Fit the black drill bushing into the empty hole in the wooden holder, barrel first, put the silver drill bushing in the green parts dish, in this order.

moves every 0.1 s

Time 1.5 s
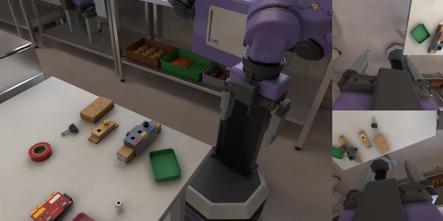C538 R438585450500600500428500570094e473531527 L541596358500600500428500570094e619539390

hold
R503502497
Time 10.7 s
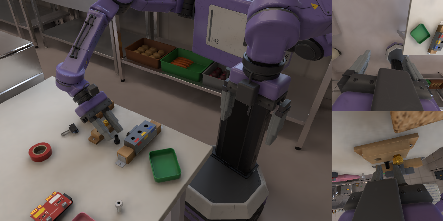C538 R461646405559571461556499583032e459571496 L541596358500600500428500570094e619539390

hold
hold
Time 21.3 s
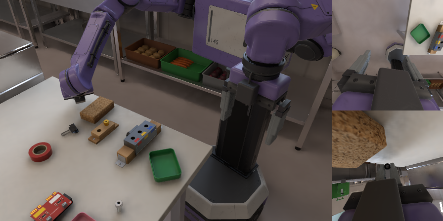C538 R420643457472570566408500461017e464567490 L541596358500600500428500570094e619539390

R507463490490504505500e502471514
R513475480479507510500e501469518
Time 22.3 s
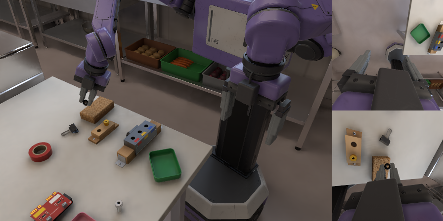C538 R435634431463593501409464519017e464548506 L541596358500600500428500570094e619539390

R529498455453520494500
R528498458454519491500e496496516
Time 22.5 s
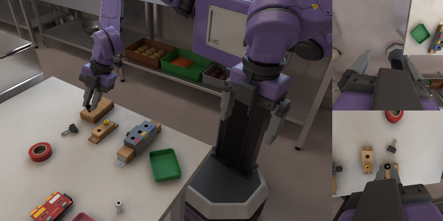C538 R440634423464591481411472537017e463547509 L541596358500600500428500570094e619539390

R524499463458517490500e496500512
R519505473470511491500
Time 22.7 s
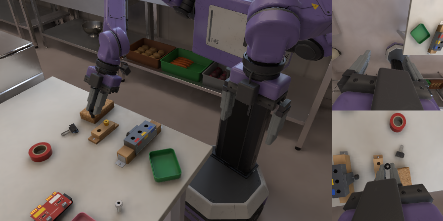C538 R444633417465586464415487551017e463546511 L541596358500600500428500570094e619539390

R513511482482506494500
R508511491
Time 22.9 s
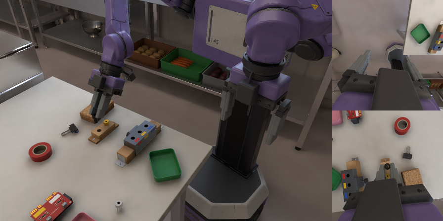C538 R446635414467582454417498556017e462547511 L541596358500600500428500570094e619539390

hold
hold
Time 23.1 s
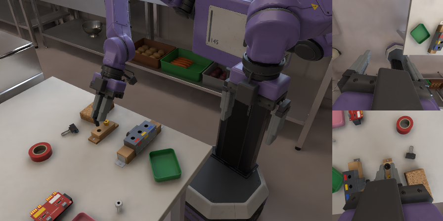C538 R447636412467582452417500556017e462548510 L541596358500600500428500570094e619539390

hold
hold
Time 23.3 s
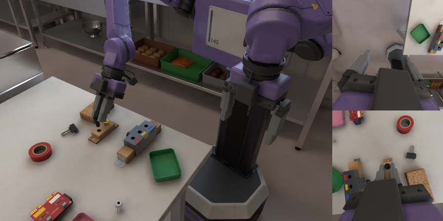C538 R447636412467581452417500556017e462548510 L541596358500600500428500570094e619539390

hold
R499505500501500500500
R500509500
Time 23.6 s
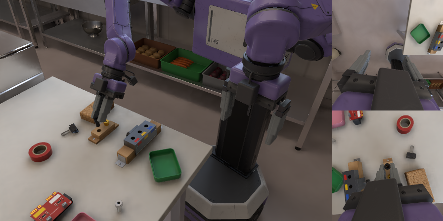C538 R447637412467582452417500556017e462548510 L541596358500600500428500570094e619539390

R500512500
R500512500501500500500
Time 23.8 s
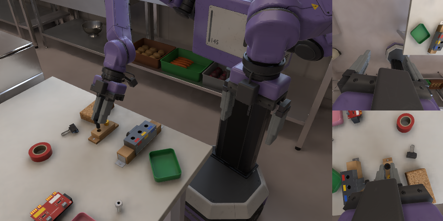C538 R447639412468582453417500556017e462548509 L541596358500600500428500570094e619539390

R500512500
R500512500
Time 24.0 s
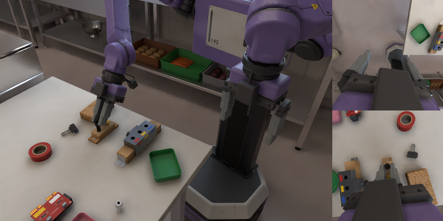C538 R447641412468582453417499556017e462549508 L541596358500600500428500570094e619539390

R500512500
R500511500
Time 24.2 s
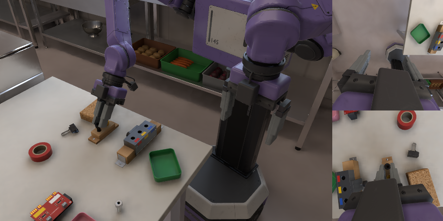C538 R447642412468582453417499556017e462550507 L541596358500600500428500570094e619539390

R500508500
hold
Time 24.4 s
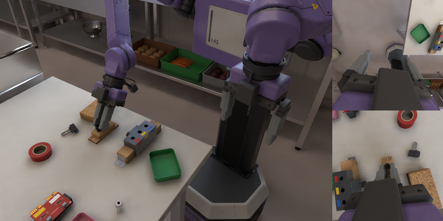C538 R447644412468582453417499556017e462551507 L541596358500600500428500570094e619539390

hold
hold
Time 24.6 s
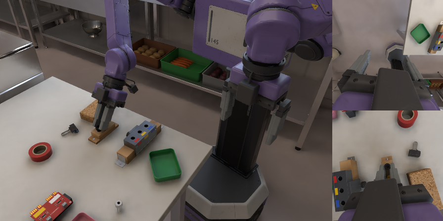C538 R447645412468582453417499556017e462551506 L541596358500600500428500570094e619539390

hold
R500500501500500500515
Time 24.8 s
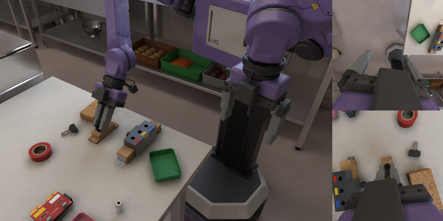C538 R447645412468582453417499556020e462551506 L541596358500600500428500570094e619539390

hold
hold
R500500500
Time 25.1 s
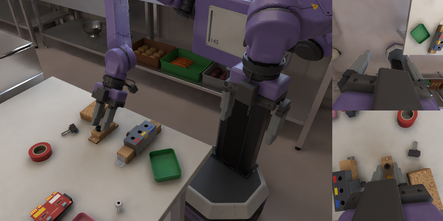C538 R447645412468582453417499556032e462551507 L541596358500600500428500570094e619539390

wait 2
R500493500 L493503499499500501497
R500484501 L484508497498500502491
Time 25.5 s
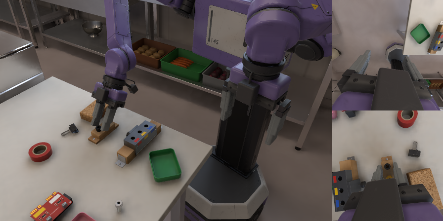C538 R447644412468582453417499556032e462551507 L541596358500600500428500570094e619539390

R500469503e502487515 L469516495497500503500
R500458508e502483524 L456522492495500505492
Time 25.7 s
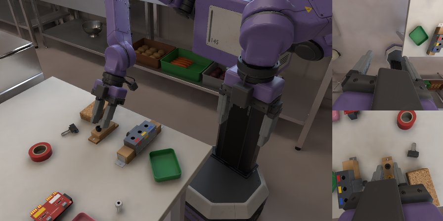C538 R448641413468582453417499556032e462549508 L537598357499600499428500570085e616540389

R499450518e502480536 L445528490494500506500
R499447529e503479546 L438531489493500507493
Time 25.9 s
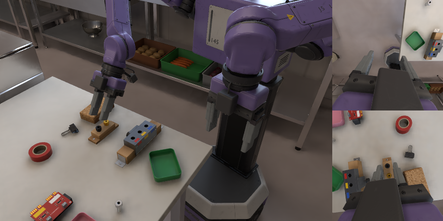C538 R447633414467582453417499556032e463546513 L530602355496600496428500570077e610540388

R499448537e504481553 L434533489493500508500
R500452540e504485555 L432533489492500508492
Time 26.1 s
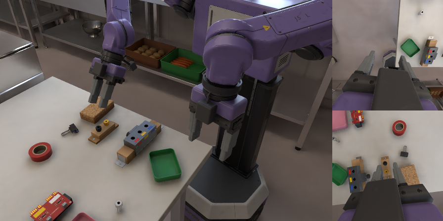C538 R447625420467582453417499556032e463542521 L520607353493599492428500570070e602542387

R500462535e504491547 L432533488492500508500
R500473527 L432533488492500508492
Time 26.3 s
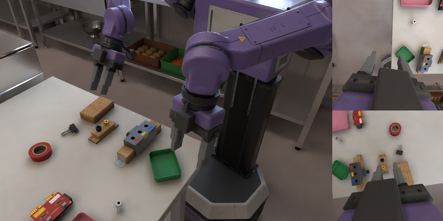C538 R447617426467582453417500556032e464541529 L509612352489599488428500570062e593545387

R500485516 L432534488492501509500
L432534488492501509493
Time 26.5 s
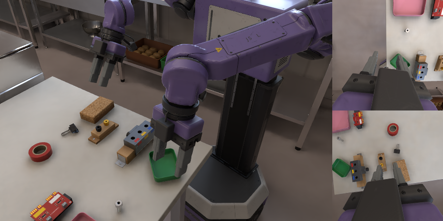C538 R447614429468582453417500556032e464540534 L499618350486598485428500570054e584549387

L432533487492500509500
L434533488492500508495
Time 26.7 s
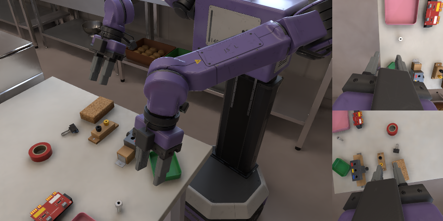C538 R447614430468582453417499556032e464540535 L488623348481596481428500570047e575555388

L441536490492500508500
L451538492493500507500
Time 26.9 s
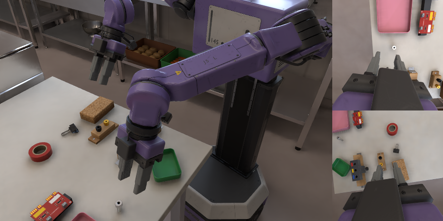C538 R447614430468582453417499556032e464540535 L478628346478595477428500570042e566562391

L466536495
L481530496
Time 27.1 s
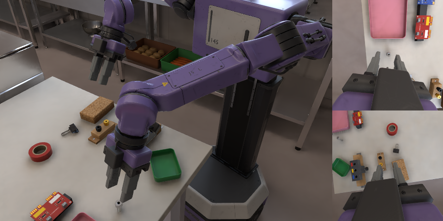C538 R447614430468582453417499556032e464540535 L472634345475594475428500570042e560568393

L491520498
hold
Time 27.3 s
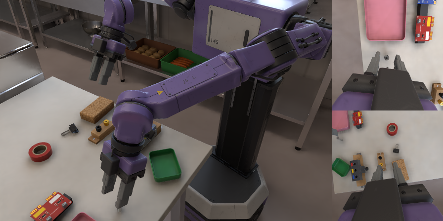C538 R447614430468582453417499556032e464540535 L470639344475593474428500570042e558572394

hold
hold
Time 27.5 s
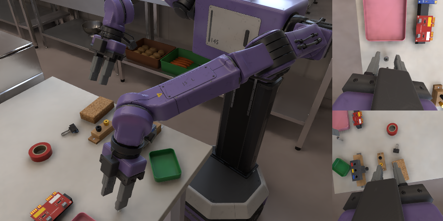C538 R447614430468582453417499556032e464540535 L469639344474593473428500570042e558572394

hold
L500504500
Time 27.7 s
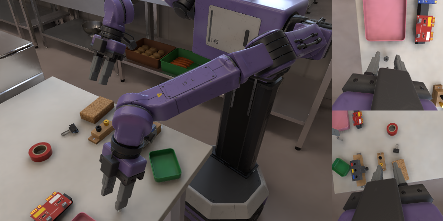C538 R447614430468582453417499556032e464540535 L469640344474593473428500570042e558572394

L500509500
L501515500
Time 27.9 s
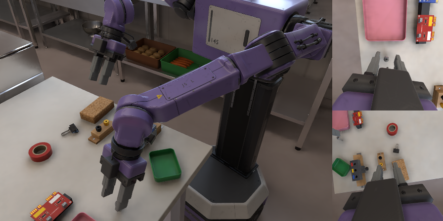C538 R447614430468582453417499556032e464540535 L469641344474593473428500570042e558573394

L500517500
L500517499
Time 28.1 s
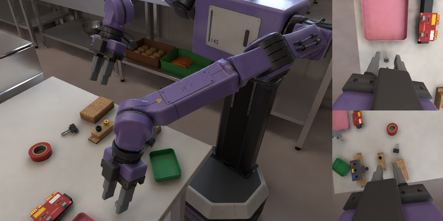C538 R447614430468582453417499556032e464540535 L469644344474593473428500570042e558574394

L500514500e500510498
hold
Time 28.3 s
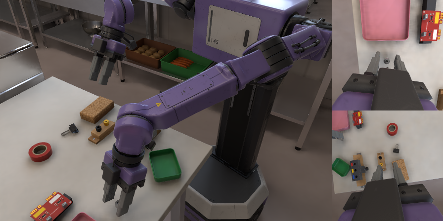C538 R447614430468582453417499556032e464540535 L469646344474593473428500570042e557576394

L500504500
hold
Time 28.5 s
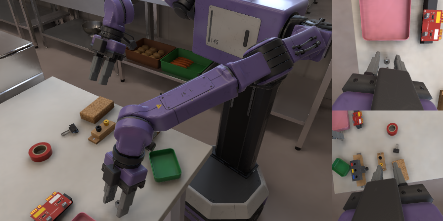C538 R447614430468582453417499556032e464540535 L469647344474593473428500570042e558577394

L500501500500500500460
L500500500500500500460
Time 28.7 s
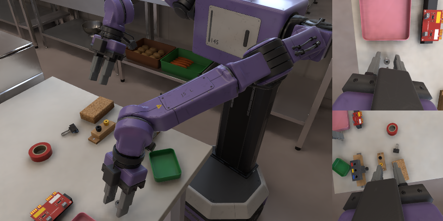C538 R447614430468582453417499556032e464540535 L469647344474593473428500570024e558577394

L500500500500500500460
hold
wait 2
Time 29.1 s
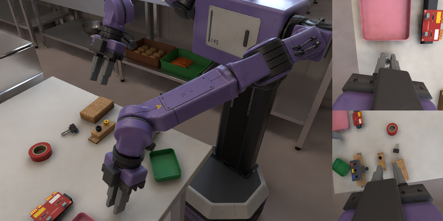C538 R447614430468582453417499556032e464540535 L469647344474593473428500570017e558577394

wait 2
L501493501
L503485503
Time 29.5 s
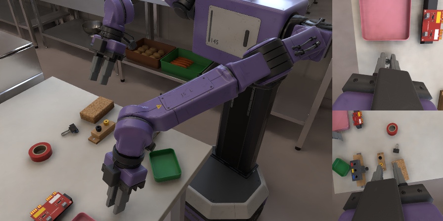C538 R447614430468582453417499556032e464540535 L469647344474593473428500570017e558577394

L510477512
L519473524
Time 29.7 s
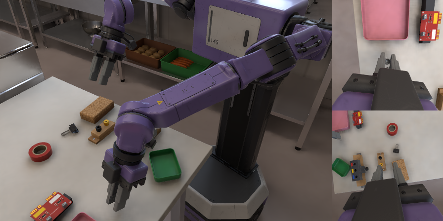C538 R447614430468582453417499556032e464540535 L470644345474593473428500570017e559573393

L530475537
L539480546e539440495
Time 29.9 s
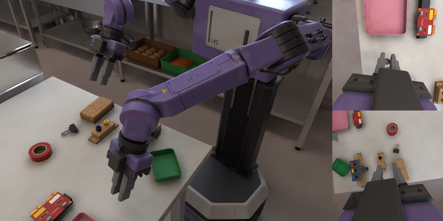C538 R447614430468582453417499556032e464540535 L474639350473592473428500570017e564564392

L545487552e539444500
L546494554e536450505
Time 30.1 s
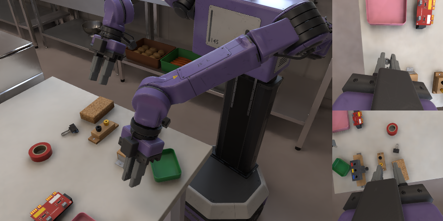C538 R447614430468582453417499556032e464540534 L480637358473592473428500570017e570555391

L545498553e530457510
L541500549
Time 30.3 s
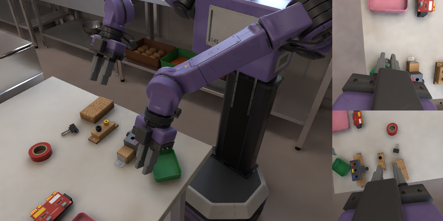C538 R447614430468582453417499556032e464540534 L487636366473592473428500570017e576547393

L533503540
L524506528
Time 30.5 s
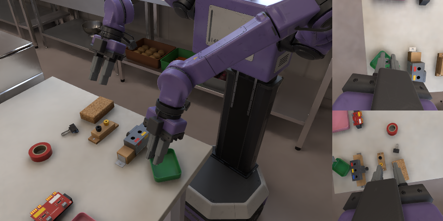C538 R447614430468582453417499556032e464540534 L493636373473592473428500570017e579542395

L515506516
hold
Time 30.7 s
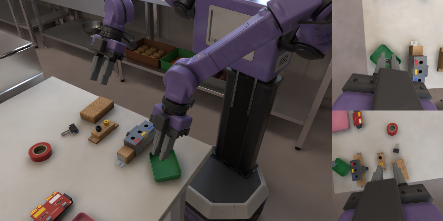C538 R447614430468582453417499556032e464540534 L496637377474593473428500570017e580540397

hold
hold
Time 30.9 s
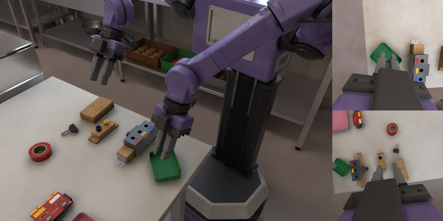C538 R447614430468582453417499556032e464540534 L496638377474593473428500570017e580539397

L500500501
hold
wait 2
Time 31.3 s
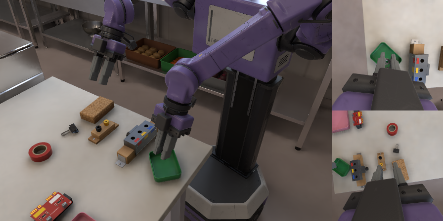C538 R447614430468582453417499556032e464540534 L496638377474593473428500570017e580539397

L500506500
L500513500
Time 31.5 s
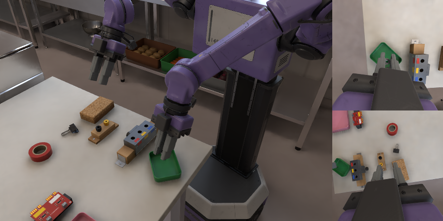C538 R447614430468582453417499556032e464540534 L496638377474593473428500570017e580539397

L500519500
L500520500e492508498
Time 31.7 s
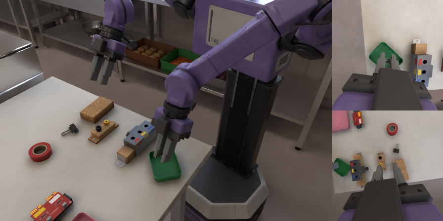C538 R447614430468582453417499556032e464540534 L496642377474593473428500570017e578540397

L500518500
L500514500
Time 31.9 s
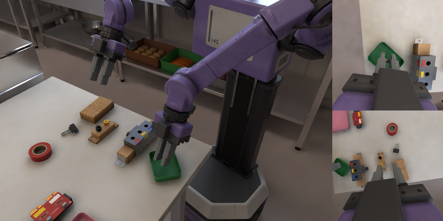C538 R447614430468582453417499556032e464540535 L496645377474593473428500570017e577542397

hold
L500504500
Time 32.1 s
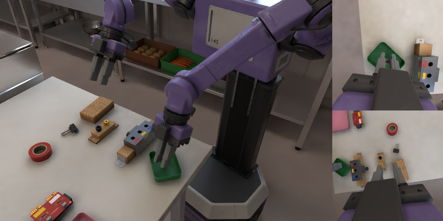C538 R447614430468582453417499556032e464540535 L496646377474593473428500570017e576542396

hold
hold
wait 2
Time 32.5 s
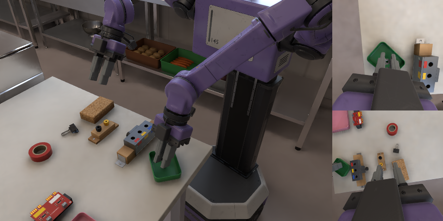C538 R447614430468582453417499556032e464540535 L496646377474593473428500570017e576542396

L501501501500500500515
hold
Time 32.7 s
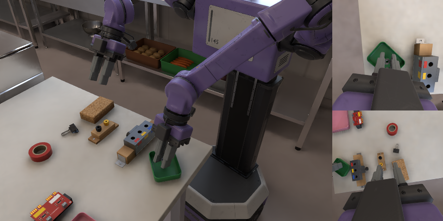C538 R447614430468582453417499556032e464540535 L496646377474593473428500570031e576542396

hold
hold
L500496500
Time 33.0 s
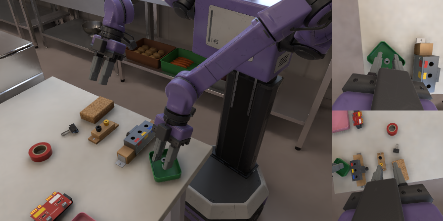C538 R447614430468582453417499556032e464540535 L496646377474593473428500570032e576542397

L500490500
L500479500
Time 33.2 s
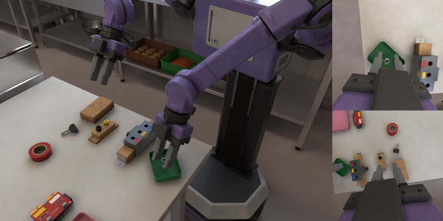C538 R447614430468582453417499556032e464540535 L496645377474593473428500570032e576542397

L500466500
L502456503e522485501
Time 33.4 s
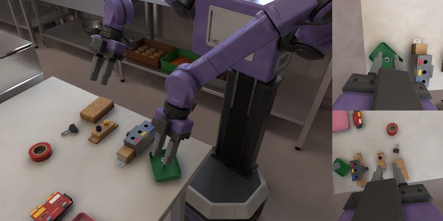C538 R447614430468582453417499556032e464540535 L496639377474593473428500570032e578540397

L507449507
L512448512
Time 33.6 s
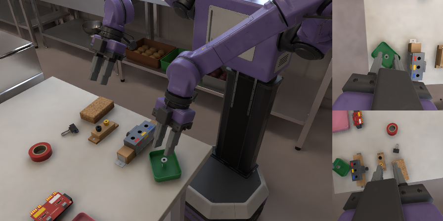C538 R447614430468582453417499556032e464540535 L497631378474593473428500570032e582537397

L516450516
L517457517
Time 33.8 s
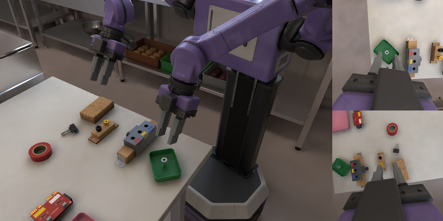C538 R447614430468582453417499556032e464540534 L500623381473593473428500570032e587534399

L515467516
L511478511e517491504
